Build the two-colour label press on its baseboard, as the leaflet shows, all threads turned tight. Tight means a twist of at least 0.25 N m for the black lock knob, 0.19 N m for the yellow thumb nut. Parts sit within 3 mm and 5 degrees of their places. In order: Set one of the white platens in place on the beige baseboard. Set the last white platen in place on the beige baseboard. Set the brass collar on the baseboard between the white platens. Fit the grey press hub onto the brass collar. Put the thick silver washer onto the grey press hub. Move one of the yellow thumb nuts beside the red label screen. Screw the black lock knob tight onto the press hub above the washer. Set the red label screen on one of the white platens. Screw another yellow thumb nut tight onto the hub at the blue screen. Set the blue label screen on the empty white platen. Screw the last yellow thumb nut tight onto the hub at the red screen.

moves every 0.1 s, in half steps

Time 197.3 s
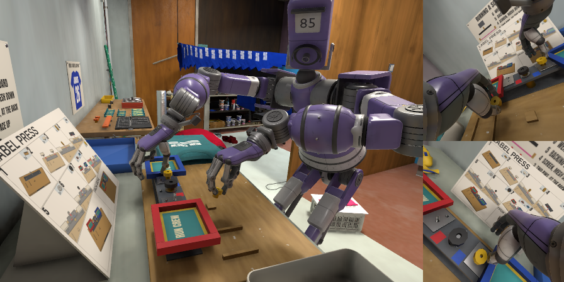C517 R461572411500600500413500451053t510516624i524584625m506584626r490540566e497510497 L507570385470594483578535551018t515470625i523437625m506439625r490457556e607525368

R524500497t501490500
R522500489t503493500
R514500489t505496500
Rt505498500
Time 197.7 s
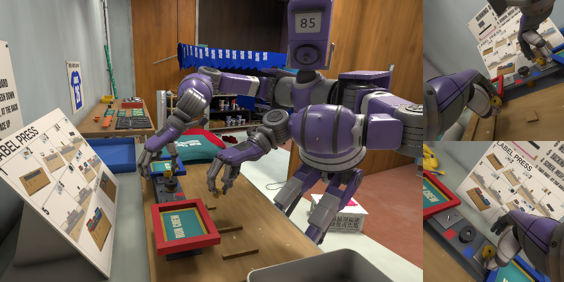C517 R466572410500600500413500450063t511506624i524584625m506584626r490540566e497510496 L507570384470594483578535552018t515470625i523437625m506439625r490457556e607525368

Rt505500500
Rt504502500 Lt501485496i499506498
R500500498t503503500
R500500490t502504501
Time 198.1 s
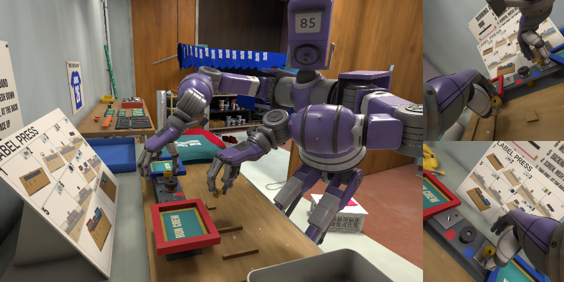C517 R466572409500600500413500450064t516505624i524584625m506584626r490540566e497510496 L507570385470594483578535552018t515470625i523437625m506439625r490457556e607525368

R500498480t501504501
R494498475t501505501
R487500478t501507500
R478500484t500509500
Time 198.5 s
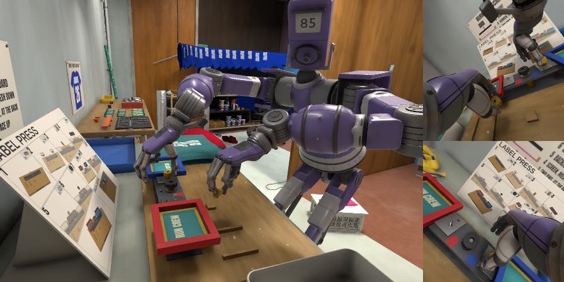C517 R465572405501600500413501450065t517504624i524584625m506584626r490540566e499511491 L507570385469594483578535552018t515470625i523437625m506439625r490457556e607525368

R472500494t499510500
R471500506t497510500
R473500516t495508500
R481502525t493504500e491494523
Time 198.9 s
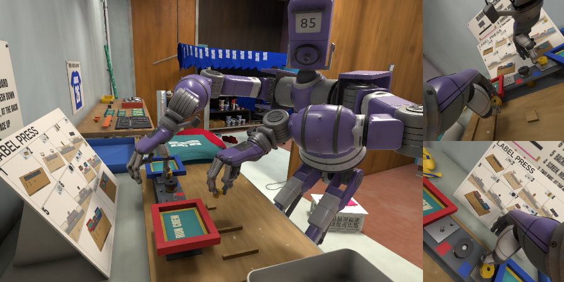C517 R461572404501600500413500451055t521514624i524584625m506584626r490540566e499513490 L507570384469594483578535552018t515470625i523437625m506439625r490457556e607525368

R492502528t492499500e488490529
R504502530t493495500e487486527
R514502526t494492500e489486527
R520502516t497490500e492494520
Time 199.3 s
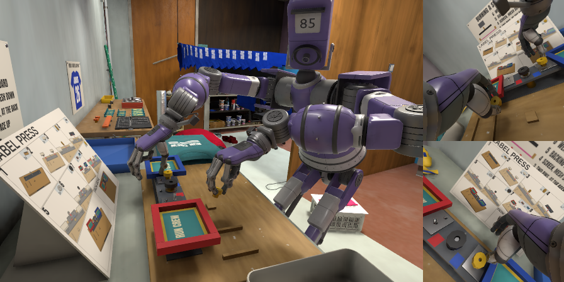C517 R460572410500600500413500451052t512517624i524584625m506584626r490540566e497510496 L507570385469594483578535552018t515470625i523437625m506439625r490457556e607525368

R526502507t499490500e496494511
R523500495t501492500e500498502
R523500485t503493500e506496489
R516500478t504497500e508504480
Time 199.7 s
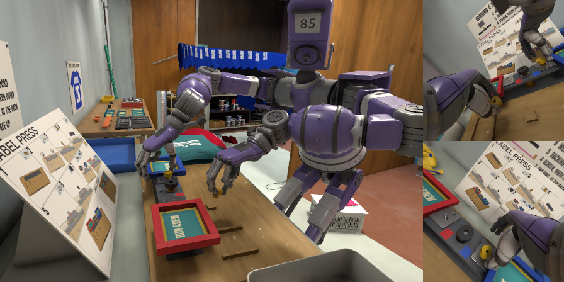C517 R465573410500600500413500450063t510506624i524584625m506584626r490540566e497510496 L507570385470594484578534552018t515470625i523437625m506439625r490457556e607526368

R505496474t505499500e510506479
R495502477t505502500e511506477
R487500478t505505500
R479500486t504507500
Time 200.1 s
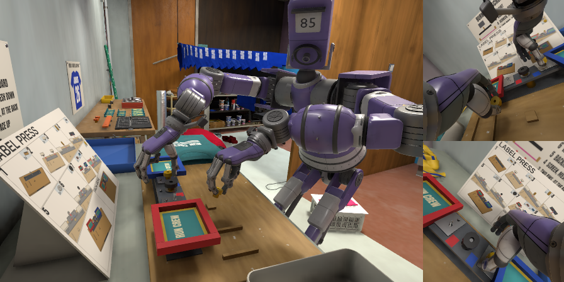C517 R465572405501600500413501450067t516502624i524584625m506584626r490540566e499511491 L507570385469594483578535552018t515470625i523437625m506439625r490457556e607525368

R472502494t502509500
R470500504t499509500
R473500516t496509500
R479500527t493507500
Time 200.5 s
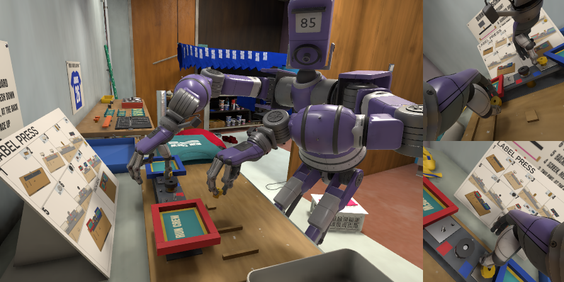C517 R461572404501600500413500451058t523511624i524584625m506584626r490540566e500512490 L507570384470594483578535552018t515470625i523437625m506439625r490457556e607525368

R486502532t490503500
R500504531t489497501
R512506528t491493501
R522504518t495491501
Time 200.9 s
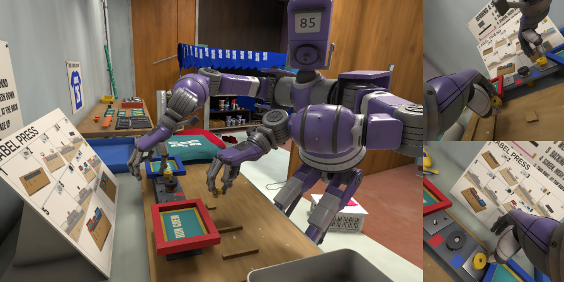C517 R459572409500600500413500451050t514519624i524584625m506584626r490540566e497511496 L507570385470594483578535551018t515470625i523437625m506439625r490457556e607525368

R526502507t498490500
R524500497t501492500
R522500487t503494500
R516498478t505496500 Lt500485495
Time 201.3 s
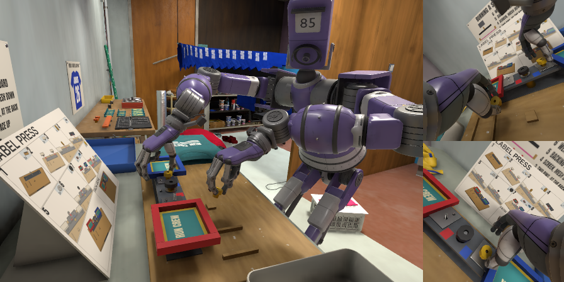C517 R465572410500600500413500450062t509507624i524584625m506584626r490540566e497510497 L507570385470594483578535552018t515470625i523437625m506439625r490457556e607525368

R507500474t505499500
R496500474t507502500e512502471
R487500476t507505500e513502473
R477498487t506508501
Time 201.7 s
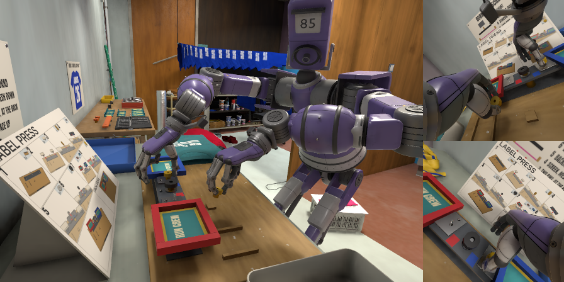C517 R465572405501600500413501450067t515502624i524584625m506584626r490540566e499511491 L507570385470594483578535552018t515470624i523436625m506439625r490457556e607526368

R471500496t503509500
R470500504t500510500
R472500514t497509500
R479502525t493507500
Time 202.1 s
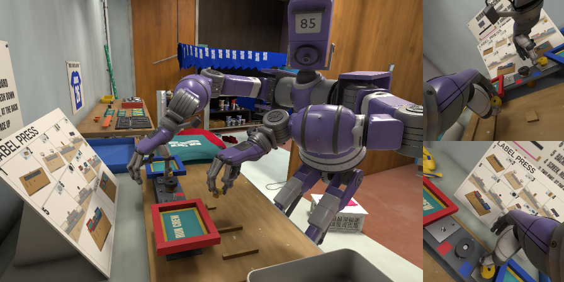C517 R460572404501600500413500451058t523511624i524584625m506584626r490540566e500512490 L507570384469594483578535552018t515470624i523436625m506438625r490457556e607525368

R488502531t491503500
R501504533t489498500
R512504528t490493500
R520504518t493490501
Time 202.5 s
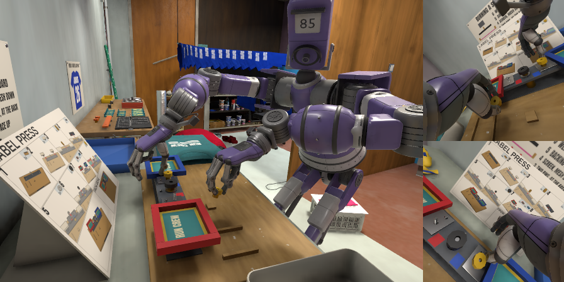C517 R460572410500600500413500451050t513520623i524584625m506584626r490540566e497511496 L507570385470594483578535551018t515470624i523436625m506438625r490457556e607525368

R524502507t497488501
R526502496t501490500
R522500487t503493500e505494487
R516500478t505495500e509496477
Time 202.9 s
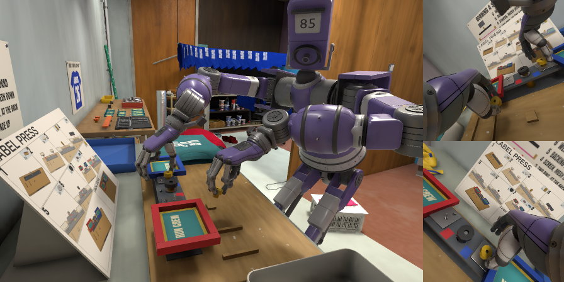C517 R465572410500600500413500450062t510507624i524584625m506584626r490540566e497510496 L507570385470594483578535552018t515470624i523436625m506438625r490457556e607525368

R505500476t505499500e511498475
R495502477t506502501
R487500478t506505501
R478500484t505508501
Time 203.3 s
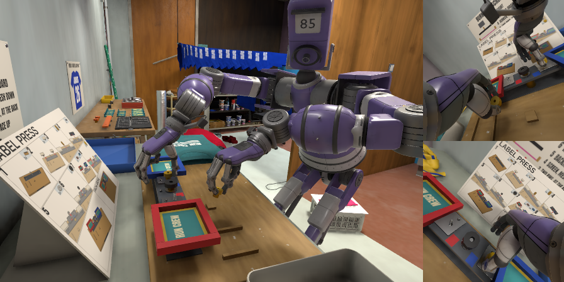C517 R465572405501600500413500450069t514500624i524584625m506584626r490540566e499511491 L507570385469594483578535552018t515470624i523436625m506438625r490457556e607526368

R472500494t504510501
R470500504t501512500
R473502516t497512500
R479502525t494510499
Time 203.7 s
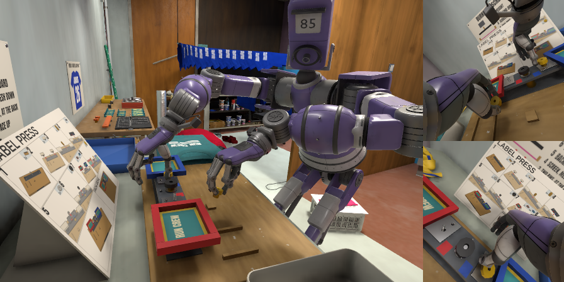C517 R461572405501600500413500451058t524511624i524584625m506584626r490540566e500512490 L507570384469594483578535552018t515470624i523436625m506438625r490457556e607526368

R486502532t491504500
R499502531t489499500
R512504528t490494500
R522504518t493490500 Lt499486496i499507498
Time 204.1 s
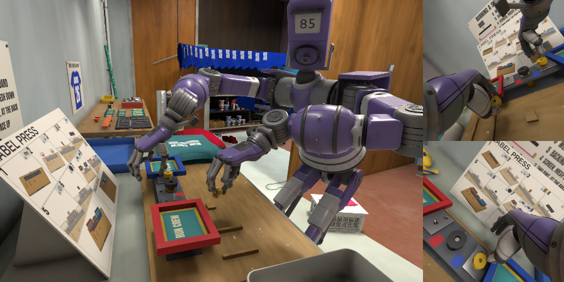C517 R459572409500600500413500451049t515520624i524584625m506584626r490540566e497511496 L507570385470594483578535551018t515470624i523436625m506438625r490457556e607526368

R524502509t497488500
R526502496t500488500
R524502489t503491500
R514500489t505494501
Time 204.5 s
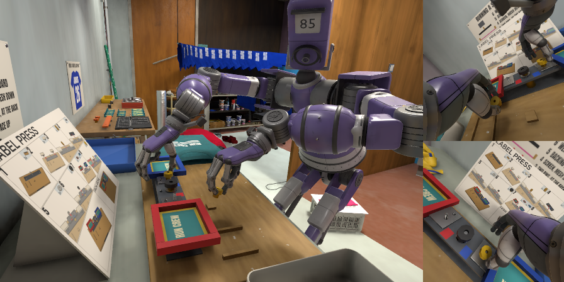C517 R465573410500600500413500450061t508508623i524584625m506584626r490540566e497511497 L507570385470594483578535552018t514470624i523437625m506438625r490457556e607526368

R505500495t507497501
Rt505501501
Rt502504500
Rt501505500
Rt501505500
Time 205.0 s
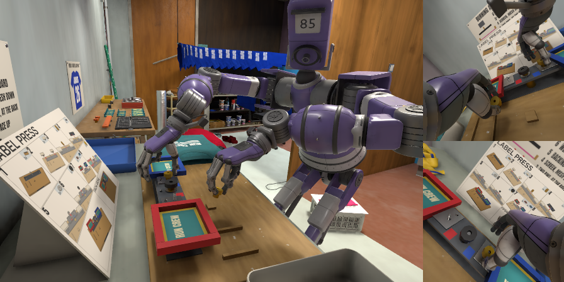C517 R466573409500600500413500450064t515505624i524584625m506584626r490540566e497511496 L507570385470594483578535552018t514470624i523437625m506438625r490457556e607526368

R500500502500494500500t501500500i499494500m500495499e499492506
R502500502500484500500
R507498505500472500500m500495500
R510500506500462500500t499500500i500495500m500495500 Lt501486496
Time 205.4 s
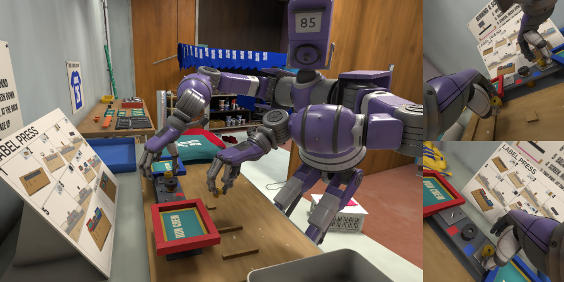C517 R466573410500600500419500441058t516506624i523578625m506579625r490540566e496510498 L507570385470594483578535552018t514470624i523437625m506438625r490457556e607525368

R512498508500456500500i500495500
R511500506500454500500m500495500
R511498506500454500500i500496500m500495500
R510498508500456500500i500496500
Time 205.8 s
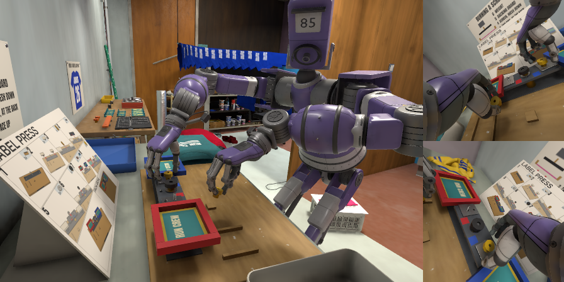C517 R469572411500600500442500418051t516507624i523573625m506574625r490540566e494512505 L507570384470594483578535552018t515470624i523437625m506438625r490457556e607525368

R508500509500462500500i500496500m500495500e494508520
R507500505500472498500i500496500m500495500e497506513
R504502501500482498500i500496500m500495500
Ri500496500m500495500
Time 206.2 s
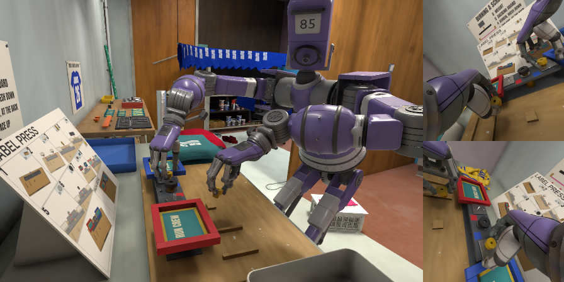C517 R470572412500600500461500408047t515506624i523568625m506568625r490540566e493514508 L507570385470594484578535552018t515470624i523437625m506438625r490457556e607526368

R500504502i500496500m500495500
Ri500496500m500495500
Ri500496500m500495500
Ri500496500m500495500
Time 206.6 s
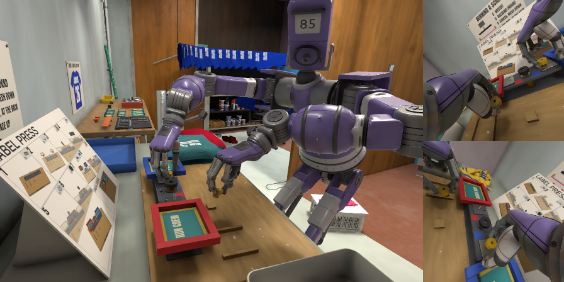C517 R470572412501600500462500407041t515506624i524563626m506561626r490540566e493514508 L507570384469594483578535552018t515470624i523437625m506438625r490457556e607526368

Rt500505500i500499500m500499500
Rt501515500i499496499m500496498r500500499
R500504502500518500500t501526498i499491497m499492496r500500497
R500504500500550500500t502532495i498487495m499488494
R500504500500574502500t502524495m499488494r500500497
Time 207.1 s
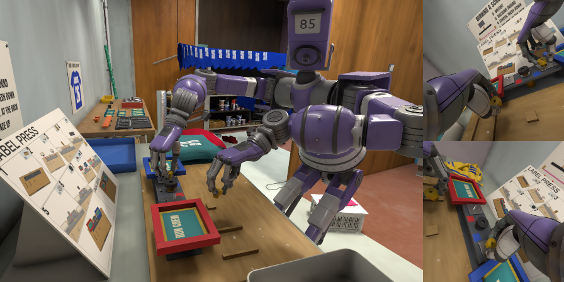C517 R470573412501600500443500418018t516527623i523560624m506559624r490540563e493512506 L507570384470594483578535552018t515470624i523437625m506438625r490457556e607526368

R501502504500584502500t502520494i498483495m499483494r500500497e514474462
R501500504500588500500
R500500502500588500500r500500497e525486435
R502502502500590502500t501521493r500501497
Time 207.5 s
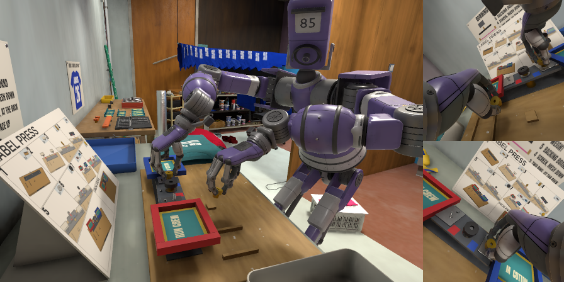C517 R470572412501600499406501467016t516525624i525557625m504555625r490540560e497508497 L507570385470594483578535552018t515470624i523437625m506438625r490457556e607525368

R502502500500590502500m501488495
R504502499500588500500
R503500497502586500500t503523492i496487495r500501498
R503502497502572502500t502513497i498493498m501493497r500500499
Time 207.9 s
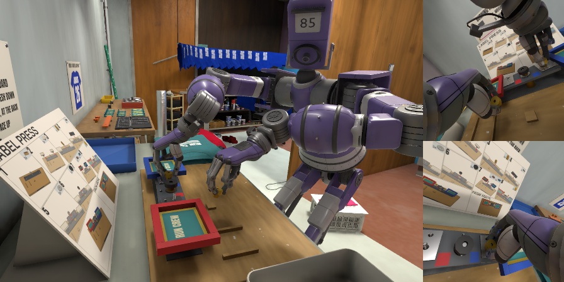C517 R470572413501600500404501528016t514524623i524556625m505555625r490542557e505511482 L507570385470594483578535551018t515470624i523437625m506438625r490457556e607525368

R503500497500540502500t501502500i500499500m500499499r500500501
Rt501499500i501501500m499500499
Rt501499500i500502499m499500499r500500501
Rt501499500i500502500m499501500
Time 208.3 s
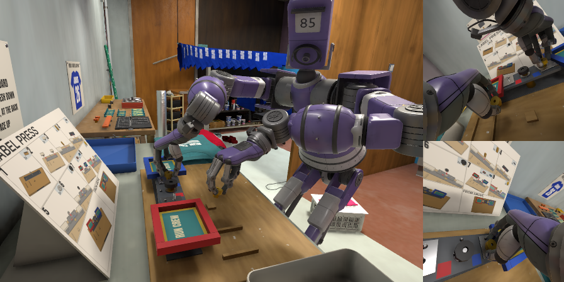C517 R470572413500600500408500538020t514522624i525558625m504557625r490542558e508513477 L507570385470594483578535552018t515470624i523437625m506438625r490457556e607525368

Rt501498500i500503500m500502500
R502500498t501493500i500512500m500512499r500499503
Rt501495500i500512500m501516499r500499505
Rt500498500i499510500m502514499r500499506
